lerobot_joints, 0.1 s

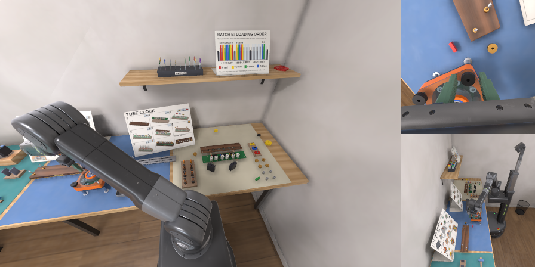R joints -62 59 53 0 68 -8, 432 552 109, 1 0 -100, 94 -35 0, 39. Torso joints 495. Base. Head -9 41. Camera -86 -9 723, 74 -11 -66, -15 -99 0
{"j1.pos": -61.6, "j2.pos": 59.4, "j3.pos": 52.8, "j4.pos": -0.3, "j5.pos": 67.5, "j6.pos": -7.8, "grip.pos": 35, "t1.pos": 495.3, "forward.pos": 0.0, "left.pos": 0.0, "turn_left.pos": 0.0, "pan.pos": -8.5, "tilt.pos": 41.4}

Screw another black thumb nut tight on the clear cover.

{"j1.pos": -61.6, "j2.pos": 59.5, "j3.pos": 52.7, "j4.pos": -0.2, "j5.pos": 67.6, "j6.pos": -22.8, "grip.pos": 35, "t1.pos": 495.3, "forward.pos": 0.0, "left.pos": -0.2, "turn_left.pos": 0.0, "pan.pos": -8.5, "tilt.pos": 41.4}
